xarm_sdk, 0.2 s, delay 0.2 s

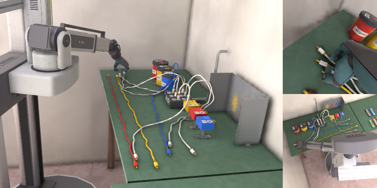R 235 711 830, -24 17 -96, 88 45 -14, 4, tips 17 31 104, 18 64 104, 6 36 86, -9 31 78, -18 32 70. Base. Camera 611 -1306 1518, -10 92 -38, 99 13 5
arm.set_servo_cartesian([235.3, 710.5, 830.0, -171.6, -15.0, 114.9])
arm.set_gripper_position(37)
arm.move_thumb(17.4, 30.9, 103.7)
arm.move_index(18.0, 64.2, 104.4)
arm.move_middle(6.2, 35.9, 86.4)
arm.move_ring(-8.6, 31.4, 78.2)
arm.move_little(-18.0, 32.0, 70.0)
base.move(0.0, 0.0, 0.0)

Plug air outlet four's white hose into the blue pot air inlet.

arm.set_servo_cartesian([237.4, 719.9, 797.0, -171.6, -14.9, 116.9])
arm.set_gripper_position(0)
arm.move_thumb(17.5, 30.4, 104.4)
arm.move_index(18.1, 63.8, 105.3)
arm.move_middle(6.3, 36.5, 87.3)
arm.move_ring(-9.6, 31.4, 78.0)
arm.move_little(-18.2, 32.8, 71.2)
base.move(-0.1, -0.1, 0.0)
